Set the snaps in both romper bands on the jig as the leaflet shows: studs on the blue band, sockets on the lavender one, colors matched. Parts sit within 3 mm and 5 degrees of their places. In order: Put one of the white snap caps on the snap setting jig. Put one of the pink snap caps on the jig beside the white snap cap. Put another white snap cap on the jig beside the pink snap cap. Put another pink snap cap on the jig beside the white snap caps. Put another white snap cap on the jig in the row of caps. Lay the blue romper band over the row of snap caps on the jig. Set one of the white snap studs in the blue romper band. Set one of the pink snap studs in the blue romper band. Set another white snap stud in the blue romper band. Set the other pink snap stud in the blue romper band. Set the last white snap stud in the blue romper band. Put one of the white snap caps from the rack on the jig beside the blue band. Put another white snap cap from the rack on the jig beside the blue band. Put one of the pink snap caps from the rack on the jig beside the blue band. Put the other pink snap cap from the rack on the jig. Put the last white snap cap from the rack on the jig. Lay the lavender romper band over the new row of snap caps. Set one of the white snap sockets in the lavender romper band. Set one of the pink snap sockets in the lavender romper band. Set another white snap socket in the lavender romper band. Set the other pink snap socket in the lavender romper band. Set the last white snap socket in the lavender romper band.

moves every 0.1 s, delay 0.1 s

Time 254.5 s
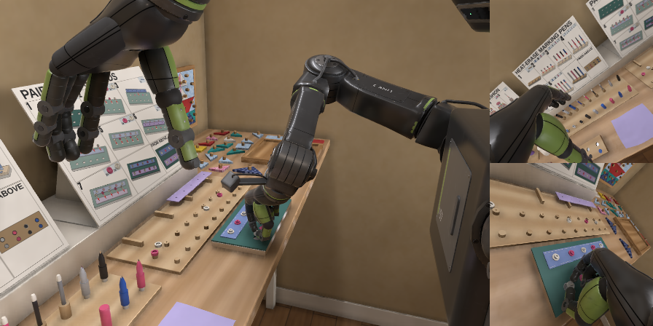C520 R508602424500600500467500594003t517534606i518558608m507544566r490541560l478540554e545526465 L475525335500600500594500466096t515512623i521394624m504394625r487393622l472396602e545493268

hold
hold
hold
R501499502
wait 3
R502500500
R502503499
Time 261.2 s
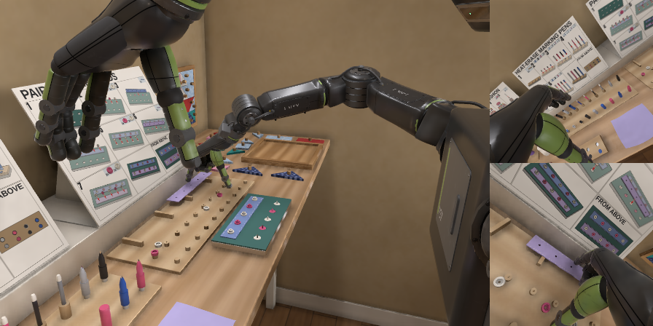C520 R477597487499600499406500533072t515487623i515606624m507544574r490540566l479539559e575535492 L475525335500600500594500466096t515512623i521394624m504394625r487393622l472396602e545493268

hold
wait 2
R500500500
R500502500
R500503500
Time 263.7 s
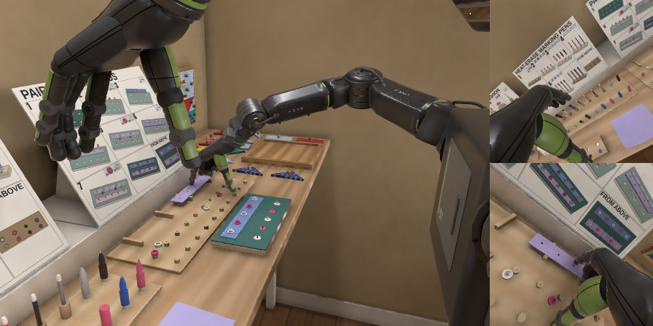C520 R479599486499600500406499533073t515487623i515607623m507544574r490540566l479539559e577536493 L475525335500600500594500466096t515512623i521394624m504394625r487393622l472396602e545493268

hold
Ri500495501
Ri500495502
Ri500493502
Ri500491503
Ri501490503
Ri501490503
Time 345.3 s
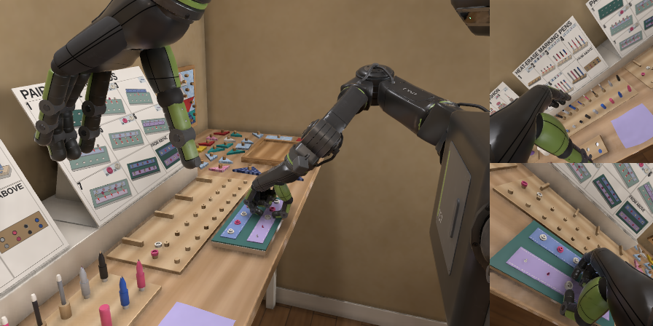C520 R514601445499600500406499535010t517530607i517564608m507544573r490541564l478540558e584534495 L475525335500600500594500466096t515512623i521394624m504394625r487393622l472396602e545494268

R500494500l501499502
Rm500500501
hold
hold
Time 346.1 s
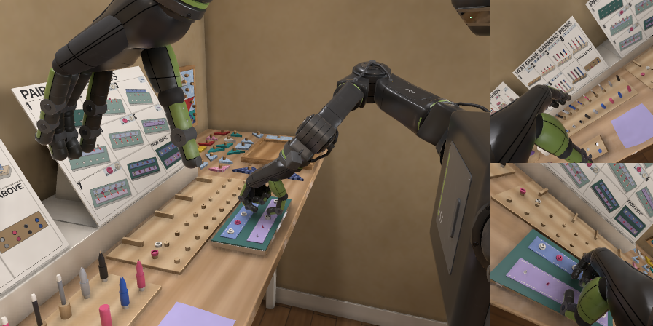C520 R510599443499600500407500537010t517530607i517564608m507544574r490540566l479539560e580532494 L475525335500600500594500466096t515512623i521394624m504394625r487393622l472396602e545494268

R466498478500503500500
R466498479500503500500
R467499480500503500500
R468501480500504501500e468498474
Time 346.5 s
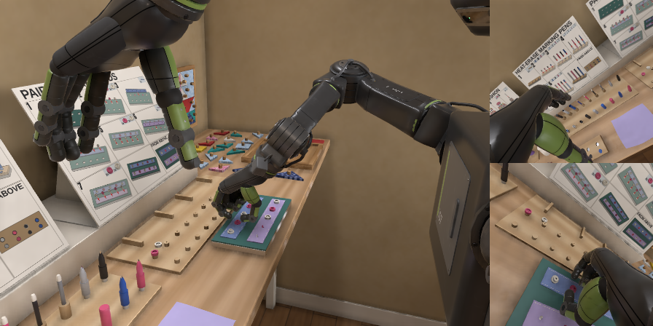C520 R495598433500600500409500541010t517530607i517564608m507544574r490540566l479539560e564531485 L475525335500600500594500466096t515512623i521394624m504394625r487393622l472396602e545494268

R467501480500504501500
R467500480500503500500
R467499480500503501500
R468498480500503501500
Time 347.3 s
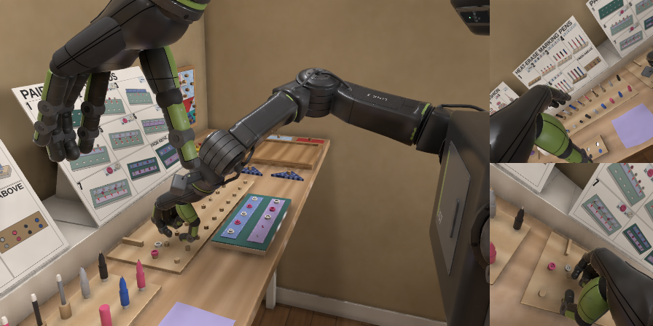C520 R465599416500600500413500550010t517530607i517564608m507544574r490540566l479539560e540533460 L475525335500600500594500466096t515512623i521394624m504394625r487393622l472396602e545494268

R479502487500502501500
R489503494
R497502499500501501500
hold
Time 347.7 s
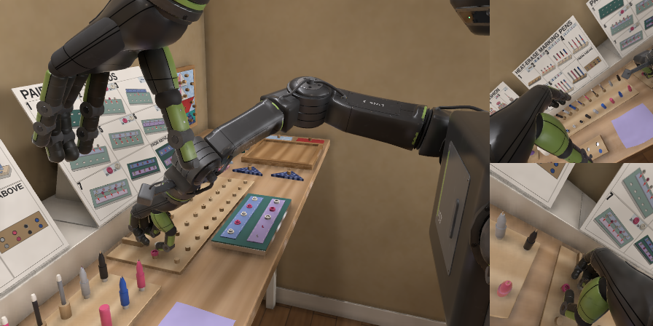C520 R457600411501600500415500552010t517530607i517564608m507544574r490540566l479539560e535536449 L475525334500600500594500466096t515512623i521394624m504394625r487393622l472396602e545494268

R501499501
hold
hold
R502501500
R503502500
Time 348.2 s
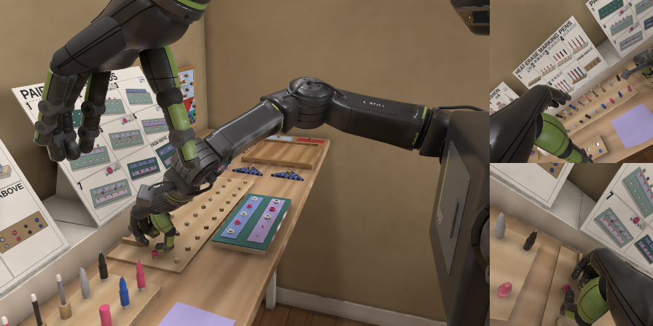C520 R457600411500600500415500553010t517530607i517564608m507544574r490540566l479539560e534536449 L475525335500600500594500466096t515512623i521394624m504394625r487393622l472396602e545494268

R503504500
R503504500
R502504501
R501503501
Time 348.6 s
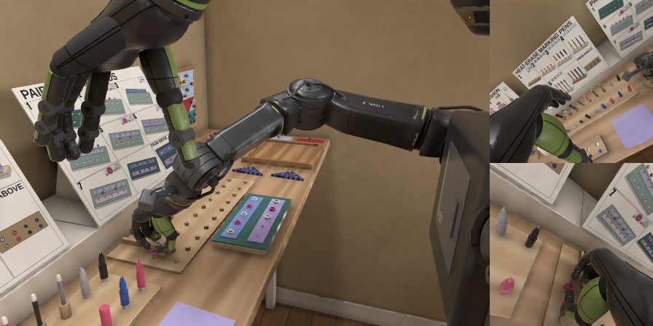C520 R458602410500600500415500552010t517530607i517564608m507544574r490540566l479539560e534537449 L475525335500600500594500466096t515512623i521394624m504394625r487393622l472396602e545494268

R501501501
hold
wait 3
R502498502
hold
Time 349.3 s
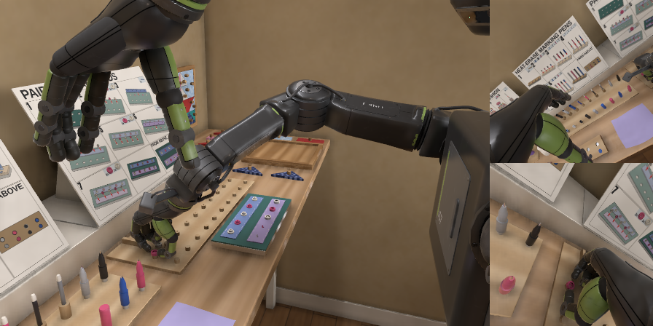C520 R458603410500600500415500552010t517530607i517564608m507544574r490540566l479539560e534538449 L475525335500600500594500466096t515512623i521394624m504394625r487393622l472396602e545494268

hold
R501498500
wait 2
R501500500
R501500499
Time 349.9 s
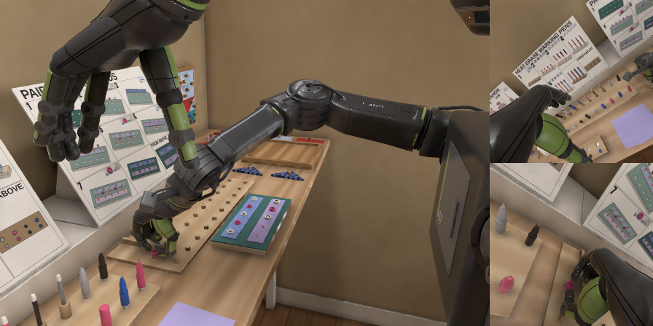C520 R458603411500600500415500553010t517530607i517564608m507544574r490540566l479539560e534537449 L475525335500600500594500466096t515512623i521394624m504394625r487393622l472396602e545494268

hold
R501499500
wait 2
Rt500505500i501494500
hold
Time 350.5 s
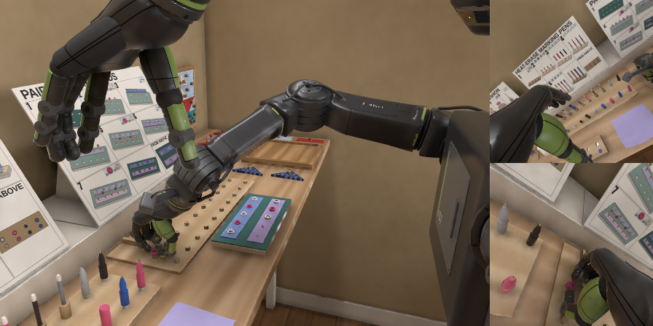C520 R458603410500600500415500553010t517530607i517564608m507544574r490540566l479539560e534538449 L475525335500600500594500466096t515512623i521394624m504394625r487393622l472396602e545494268

Ri501494500
Rt500502500i501494500
Rt500498499i500498499l500500499
Rt500499499i500498498m500500497r500500498l500500498
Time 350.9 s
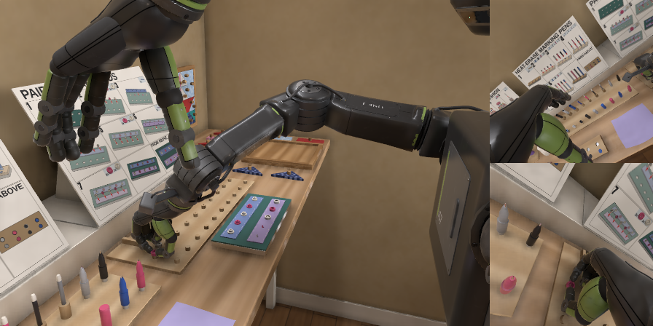C520 R458603410500600500415500552003t517534607i518559609m507544574r490540566l479539560e534538449 L475525335500600500594500466096t515512623i521394624m504394625r487393622l472396602e545494268

Rr500500497l500500497
Rt500503499i500497499m500500497
Rm500500497r500500497l500500498
Rm500500497l500501498
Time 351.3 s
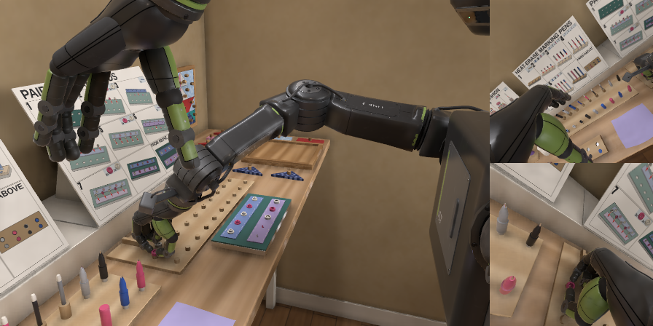C520 R458603410500600500415500553003t517533606i518557608m507544571r490540563l479539557e534538449 L475525335500600500594500466096t515512623i521394624m504394625r487393622l472396602e545494268

Rr500501498
hold
hold
R501496501
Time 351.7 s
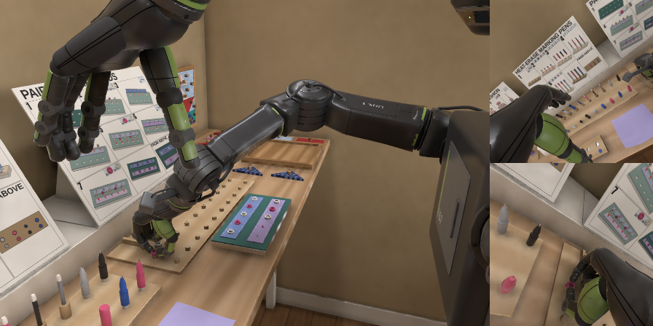C520 R458603410500600500415500552002t517534606i518558608m507544569r490541561l479540555e534538449 L475525335500600500594500466096t515512623i521394624m504394625r487393622l472396602e545494268

R501492501
R501489501
R502488500
R505487502
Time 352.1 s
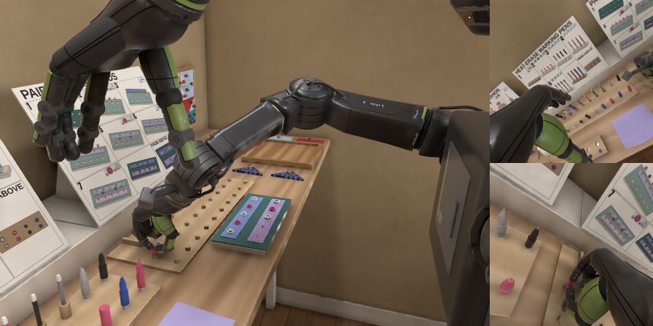C520 R458601410500600500415500553002t517534606i518558608m507544569r490541561l479540555e534536449 L475525335500600500594500466096t515512623i521394624m504394625r487393622l472396602e545494268

R508486504500499500500
R515489508
R523493512500498500500
R527496514
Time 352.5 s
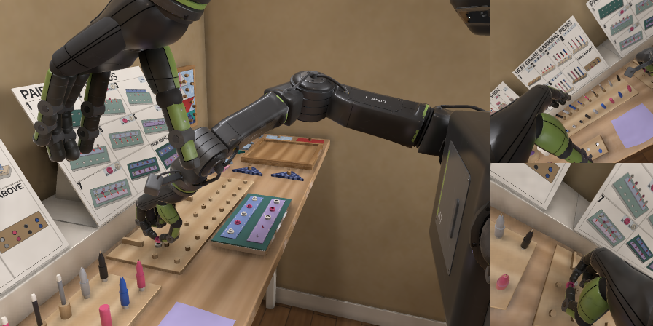C520 R461596412500600500414500552002t517534606i518558608m507544569r490541561l479540555e537533453 L475525335500600500594500466096t515512623i521394624m504394625r487393622l472396602e545494268

R529498515500498500500
R530499514
R530499514500499500500
R530499514500498500500
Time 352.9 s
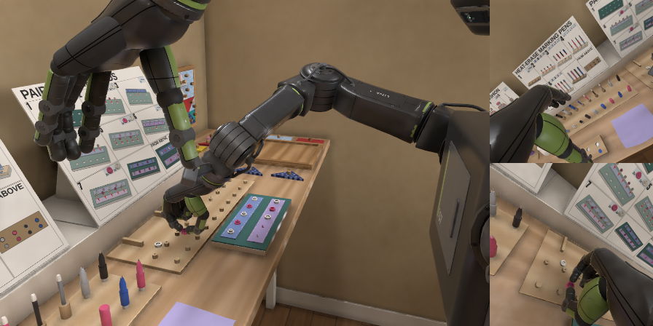C520 R473595418500600500413500550002t517534606i518558608m507544569r490541561l479540555e543530464 L475525335500600500594500466096t515512623i521394624m504394625r487393622l472396602e545494268

R530499513
R529499513500499499500
R529499514500498499500
R530500514
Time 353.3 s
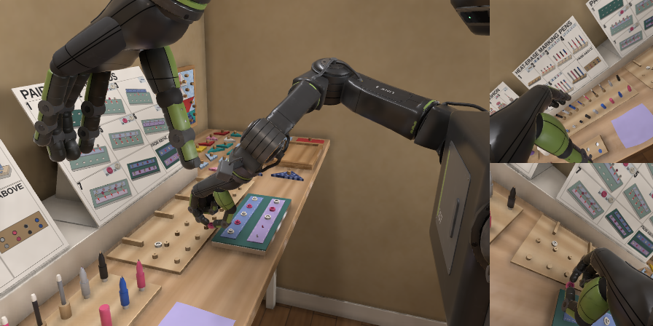C520 R486595423499600500412499548002t517534606i518558608m507544569r490541561l479540555e551528473 L475525335500600500594500466096t515512623i521394624m504394625r487393622l472396602e545494268

R530500514500499500500
R530499514500498500500e523496518
R530499514
R531500514500498499500
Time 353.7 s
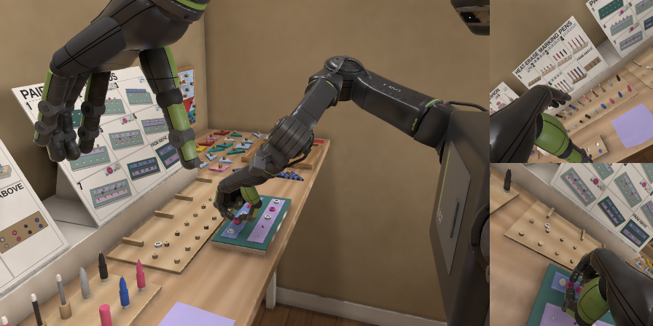C520 R498595429499600500411499545002t517534606i518558608m507544569r490541561l479540555e561528481 L475525335500600500594500466096t515512623i521394624m504394625r487393622l472396602e545494268

R529500513
R521502510500499500500
R512504506500499500500
hold
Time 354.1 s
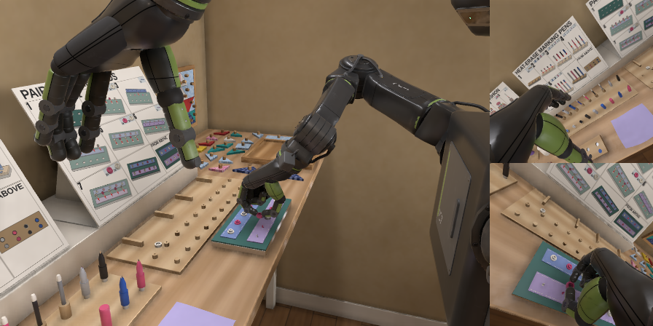C520 R510596434499600500410499543002t517534606i518558608m507544569r490541561l479540555e570528488 L475525335500600500594500466096t515512623i521394624m504394625r487393622l472396602e545494268

hold
hold
R501499500
hold
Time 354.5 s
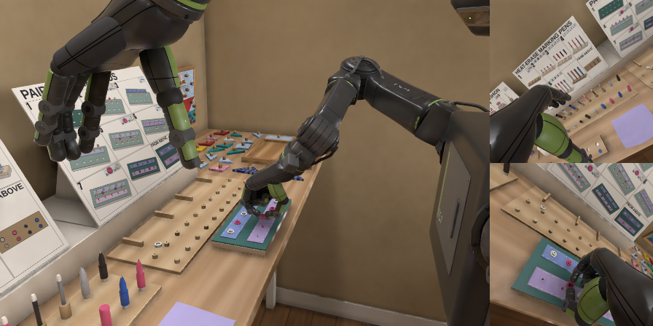C520 R511597435500600500410500543002t517534606i518558608m507544569r490541561l479540555e571529489 L475525335500600500594500466096t515512623i521394624m504394625r487393622l472396602e545494268

R501501500
R501504500
R501505500
R501504500
R500504499
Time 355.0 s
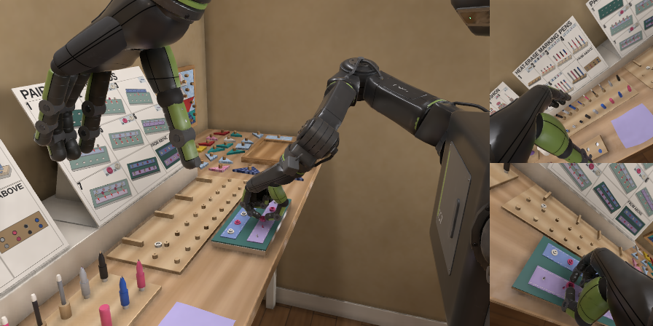C520 R511598435500600500410500543002t517534606i518558608m507544569r490541561l479540555e571530489 L475525335500600500594500466096t515512623i521394624m504394625r487393622l472396602e545494268

R500504499
R501503500
hold
R501499500
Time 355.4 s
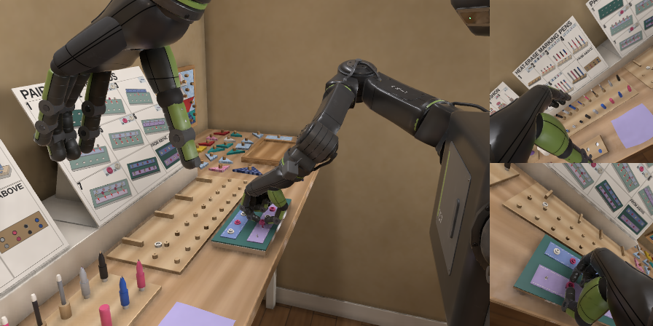C520 R511600435500600500410500543002t517534606i518558608m507544569r490541561l479540555e570531489 L475525335500600500594500466096t515512623i521394624m504394625r487393622l472396602e545494268

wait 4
R500500500
Rt500501500i501496498
hold
hold
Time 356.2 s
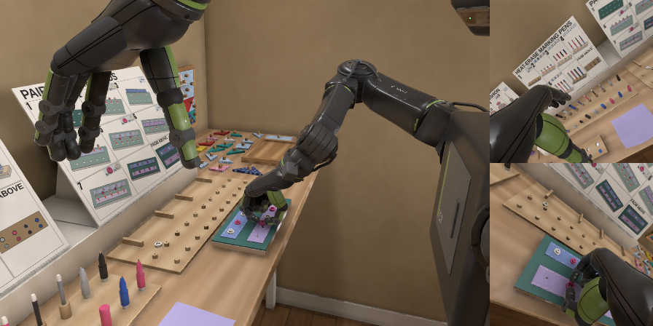C520 R511600435500600500410500543002t517533607i518557608m507544569r490541561l479540555e570531489 L475525335500600500594500466096t515512623i521394624m504394625r487393622l472396602e545494268

R502499500
R503500499
hold
hold
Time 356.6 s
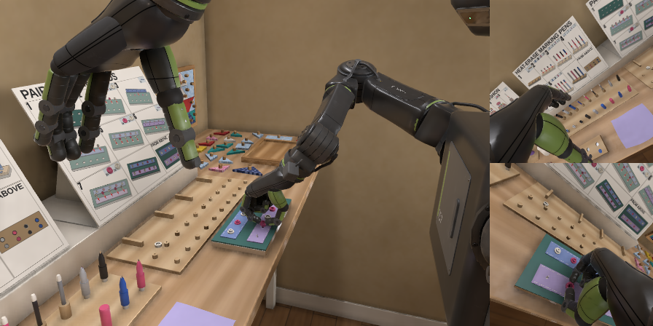C520 R511600434500600500410500543002t517533607i519557608m507544569r490541561l479540555e570531489 L475525335500600500594500466096t515512623i521394624m504394625r487393622l472396602e545494268

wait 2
R500499501
R500500501
R500501500
R501502500
R501502500
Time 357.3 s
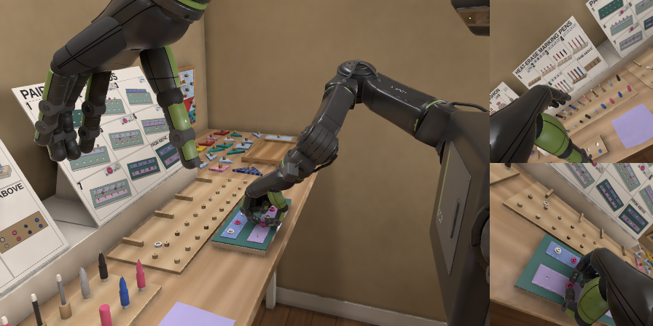C520 R511601434500600500410500543002t517533607i519557608m507544569r490541561l479540555e570531488 L475525335500600500594500466096t515512623i521394624m504394625r487393622l472396602e545494268

R501501500
R501500500
R501501500
hold
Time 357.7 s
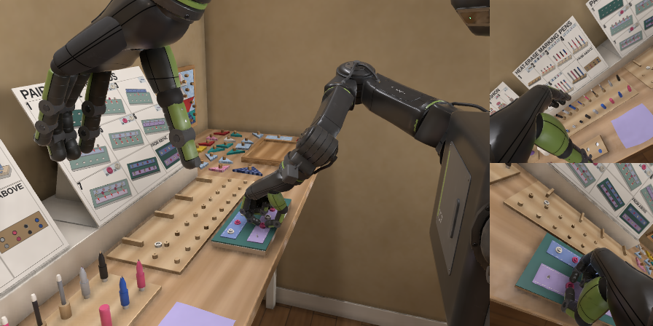C520 R511602434500600500410500543002t517533607i519557608m507544569r490541561l479540555e569532488 L475525335500600500594500466096t515512623i521394624m504394625r487393622l472396602e545494268

R501502500
Rt500502498i500498499
R501499500
hold
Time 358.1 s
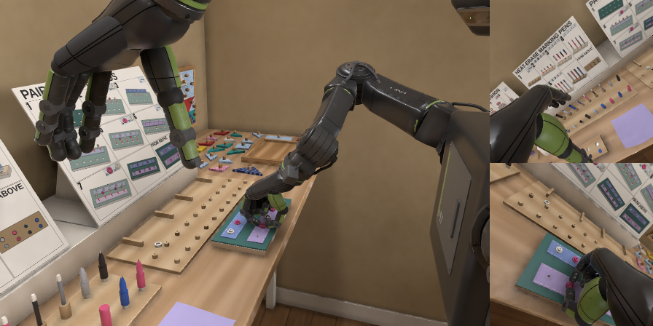C520 R511602434500600500410500543002t517533606i519557608m507544569r490541561l479540555e569532488 L475525335500600500594500466096t515512623i521394624m504394625r487393622l472396602e545494268

hold
hold
hold
hold
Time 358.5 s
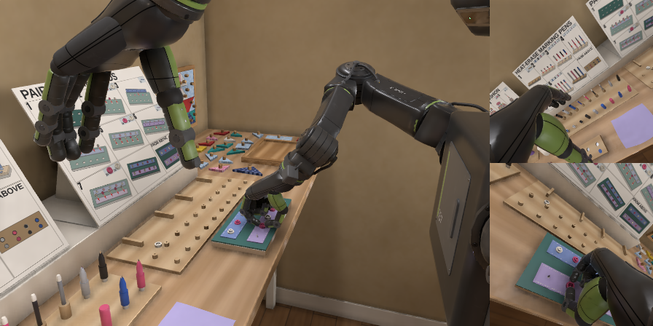C520 R511602434500600500410500543002t517534606i518558608m507544569r490541561l479540555e569532488 L475525335500600500594500466096t515512623i521394624m504394625r487393622l472396602e545494268

hold
hold
hold
hold
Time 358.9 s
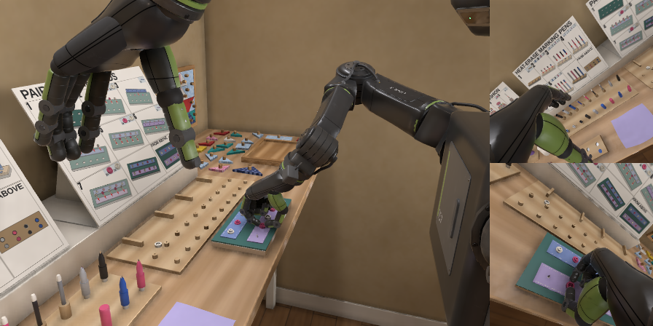C520 R511602434500600500410500543002t517534606i518558608m507544569r490541561l479540555e569532488 L475525335500600500594500466096t515512623i521394624m504394625r487393622l472396602e545494268

hold
hold
R501500501
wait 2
R500501500
hold
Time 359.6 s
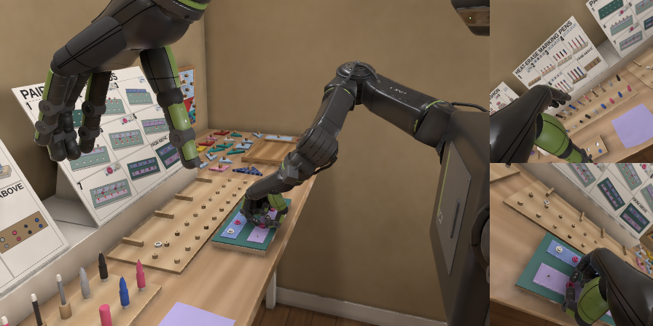C520 R511602434500600500410500543002t517534606i518558608m507544569r490541561l479540555e569532489 L475525335500600500594500466096t515512623i521394624m504394625r487393622l472396602e545494268

R501501500
hold
hold
Rt500502499i501494496m500500499r499501499l500500499
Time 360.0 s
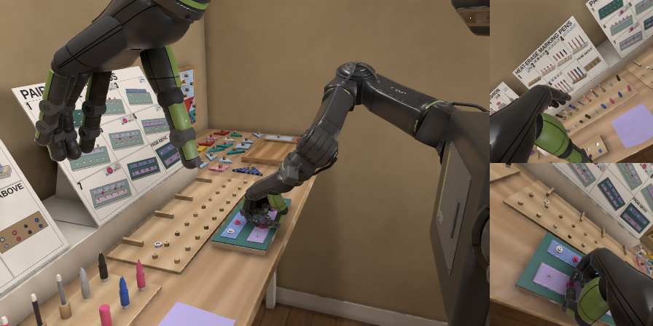C520 R511602434500600500410500543002t517534606i518558609m507544569r491541561l478540555e569532489 L475525335500600500594500466096t515512623i521394624m504394625r487393622l472396602e545494268

Rt500503499i501493496m500500497r499501498l500501498
R501501500r500500497
Rm500500497r500501497l500501498
R501502500m500500497l500501498
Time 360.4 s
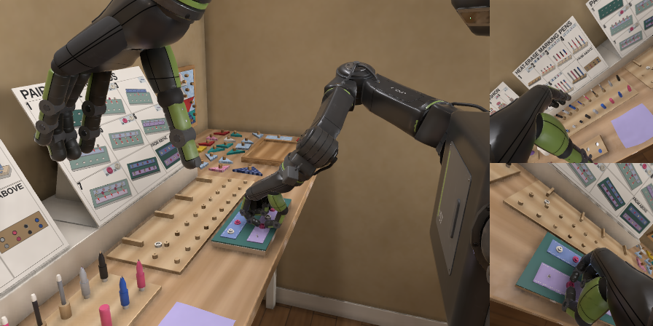C520 R511602434500600500410500543002t517534606i518558608m507544566r490542559l478541554e569532489 L475525335500600500594500466096t515512623i521394624m504394625r487393622l472396602e545494268

hold
hold
Rm500501499r500501499l500500499
hold
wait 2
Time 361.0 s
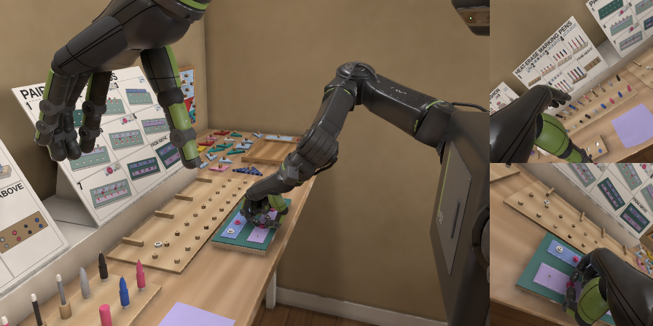C520 R511602434499600500410499543002t517534606i518558608m507545563r490544556l478542551e569532489 L475525335500600500594500466096t515512623i521394624m504394625r487393622l472396602e545494268

hold
R500499500
hold
hold
R501500500
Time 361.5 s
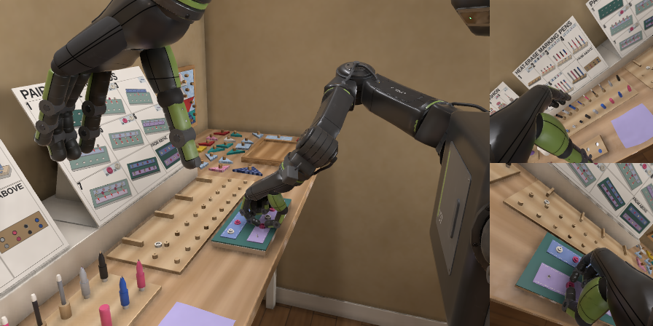C520 R511602434500600500410500543002t517534606i518558608m507545563r490544556l478542551e569532488 L475525335500600500594500466096t515512623i521394624m504394625r487393622l472396602e545494268

R501499500
hold
hold
hold
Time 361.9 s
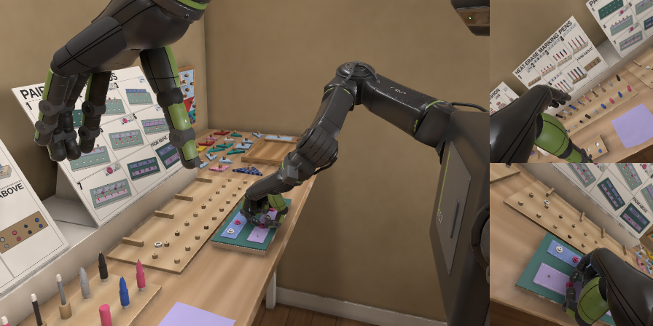C520 R511602434500600500410500543002t517534606i518558608m507545563r490544556l478542551e569532489 L475525335500600500594500466096t515512623i521394624m504394625r487393622l472396602e545494268

Ri501494497
Rt500501500i500498499
Rt500499500i500501500
Rt500497500i500503500
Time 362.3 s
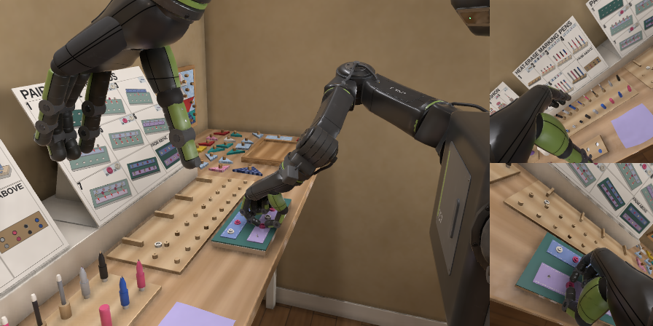C520 R511602434500600500410500543002t517534606i518558608m507545563r490544556l478542551e569532489 L475525335500600500594500466096t515512623i521394624m504394625r487393622l472396602e545494268

Rt500495500i499505500
Ri499506500m500500501r500499501l500500501
Rt500499500m500499505r500498504l501498503
Rm500499506r500497506l501497504
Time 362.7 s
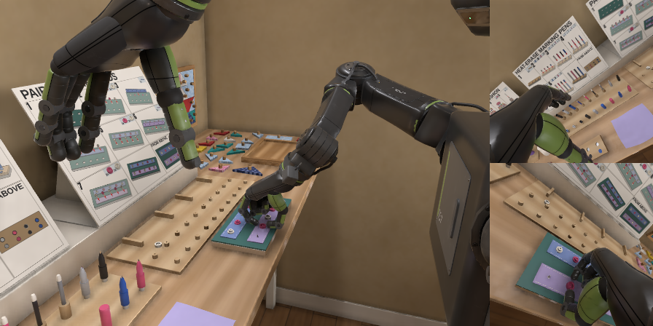C520 R511602434500600500410500543010t517529606i518563608m507545563r490543557l478542551e569532489 L475525335500600500594500466096t515512623i521394624m504394625r487393622l472396602e545494268

Rm500500506r500499504l500499503
R501498500m499500506r500500504l500499502
R501497500m499500505r500499504l500500505
R500493500m500499504r500499504
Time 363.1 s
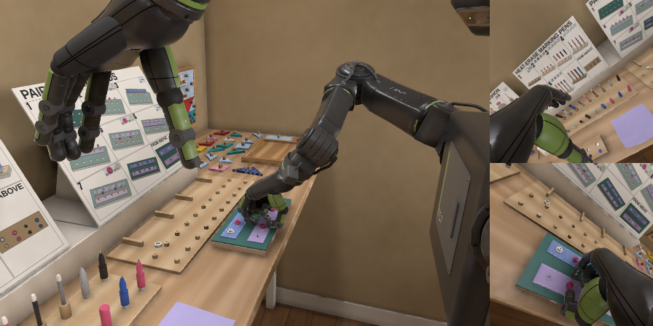C520 R511602434500600500410500543009t517530606i517565608m506544571r490541563l479540555e569532488 L475525335500600500594500466096t515512623i521394624m504394625r487393622l472396602e545494268

R500490501i500499499m500500502l500500503
R501492501
hold
hold
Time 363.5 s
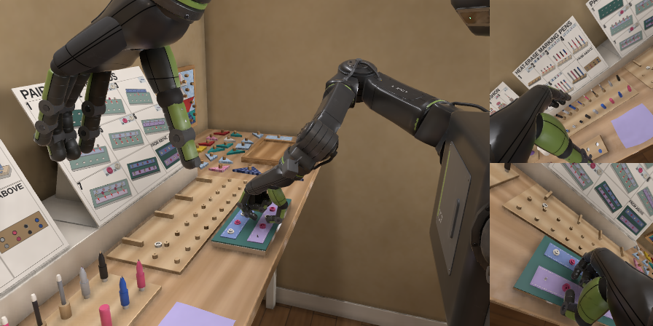C520 R511599434500600500410500543009t517530606i518564608m506544574r490540566l479539559e570531489 L475525335500600500594500466096t515512623i521394624m504394625r487393622l472396602e545494268

hold
R493499497500502500500
R483499495500505500500
R474499493500508500500
R467498491500510500500
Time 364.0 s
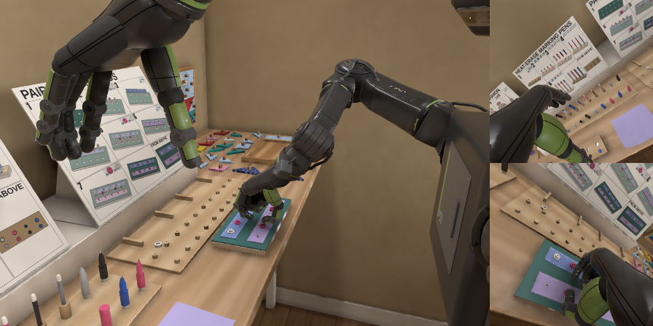C520 R507599433500600500411500546009t517530606i518564608m506544574r490540566l479539559e566530486 L475525335500600500594500466096t515512623i521394624m504394625r487393622l472396602e545494268

R464498490500511500500
R463499490500511501500
R464500491500511501500
R464499490500511501500
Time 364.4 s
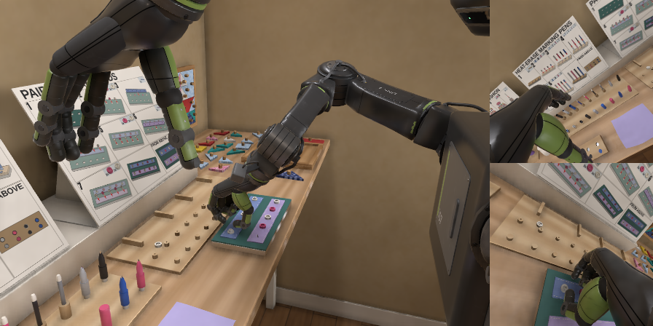C520 R492599429500600500420500559009t517530606i518564608m506544574r490540566l479539559e554531476 L475525335500600500594500466096t515512623i521394624m504394625r487393622l472396602e545494268

R465499490500511500500
R466498490500511500500
R465498491500510501500
R465498491500510501500
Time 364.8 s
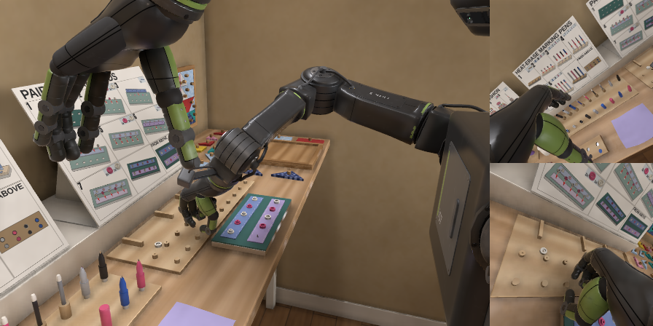C520 R475599425501600500431501572009t517530606i518564608m506544574r490540566l479539559e542533463 L475525335500600500594500466096t515512623i521394624m504394625r487393622l472396602e545494268

R465499491500511501500
R467502491500510501500
R478505494500506501500
R491507498
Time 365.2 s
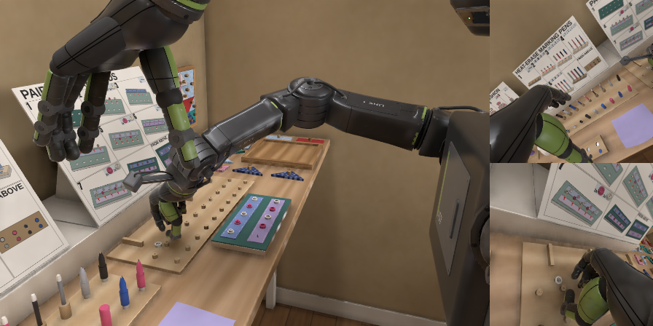C520 R460599421501600500443501582009t517530606i518564608m506544574r490540566l479539559e534537448 L475525335500600500594500466096t515512623i521394624m504394625r487393622l472396602e545494268

R498504501501501501500
hold
hold
hold
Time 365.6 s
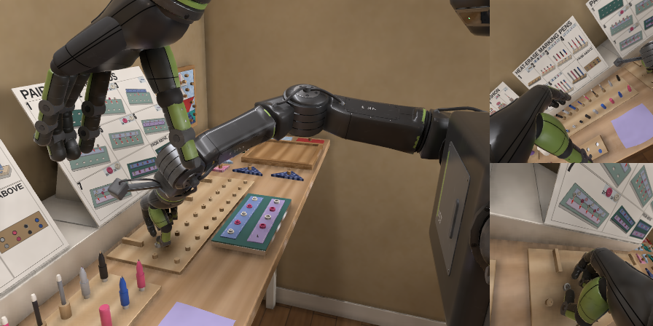C520 R457602420500600500445500583009t517530606i518564608m506544574r490540566l479539559e532539444 L475525335500600500594500466096t515512623i521394624m504394625r487393622l472396602e545494269

hold
R501501502
R502504503
R502505503
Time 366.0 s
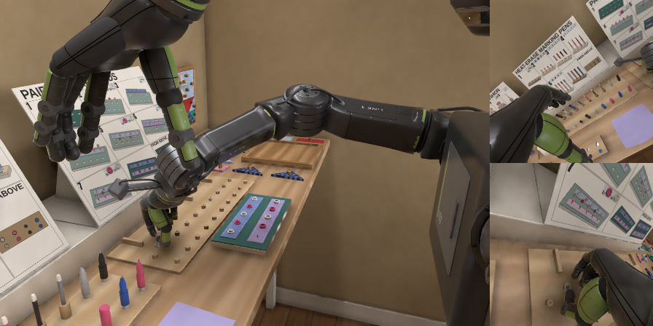C520 R457602420500600500445500583009t517530606i518564608m506544574r490540566l479539559e532539444 L475525335500600500594500466096t515512623i521394624m504394625r487393622l472396602e545494268

R502505502
R502504502
R502504501
R502503501
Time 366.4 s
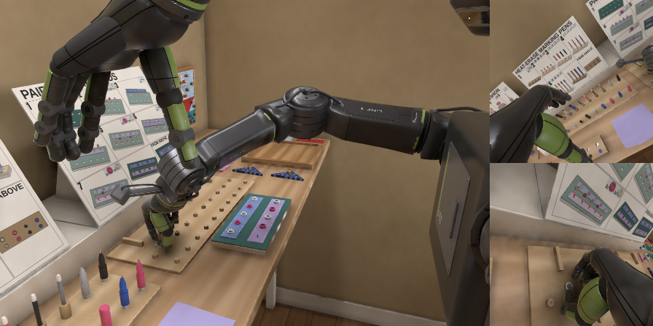C520 R457604421500600500445500583009t517530606i518564608m506544574r490540566l479539559e532541445 L475525335500600500594500466096t515512623i521394624m504394625r487393622l472396602e545494268

hold
hold
hold
R501499500
R501499499
